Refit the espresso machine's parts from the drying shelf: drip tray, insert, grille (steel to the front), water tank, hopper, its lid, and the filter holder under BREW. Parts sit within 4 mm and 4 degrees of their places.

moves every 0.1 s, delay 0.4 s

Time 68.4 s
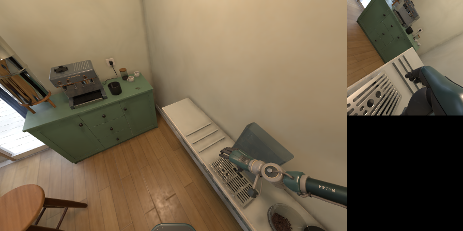C547 R573665320505595530428482567096t515489623i521604625m504605625r487606622l472602604e624564244 E500547

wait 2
Re500503495
hold
Re500504495
hold
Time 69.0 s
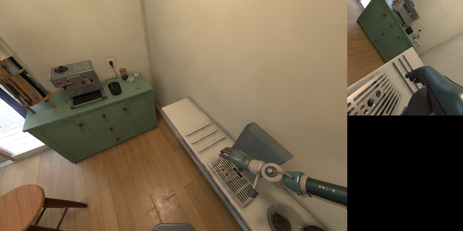C547 R573665320505595530428482567096t515489623i521604625m504605625r487606622l472602604e623564244 E500547

R498499499e500504495
Re500504494
hold
R497498500500500499500e500503496
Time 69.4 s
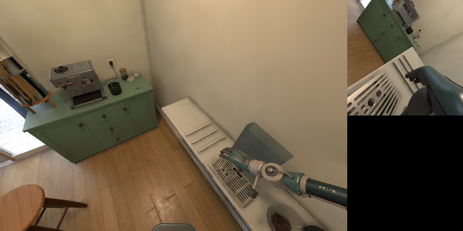C547 R573665320504595531428482567096t515489623i521604625m504605625r487606622l472602604e623565242 E500547

Re500504495
hold
R498499501
Re500503497
